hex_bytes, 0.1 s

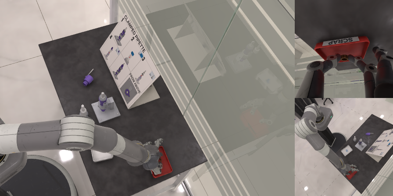R 224 1519 466, 48 86 17, -18 -9 98, 17, tips 0 -20 175, 30 94 176, 0 21 177, -30 95 176. Camera 1555, 10 88 47, 99 -11 0

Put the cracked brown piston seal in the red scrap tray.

80E7FD81D800800800FB18007D281880080080080083F825800800800
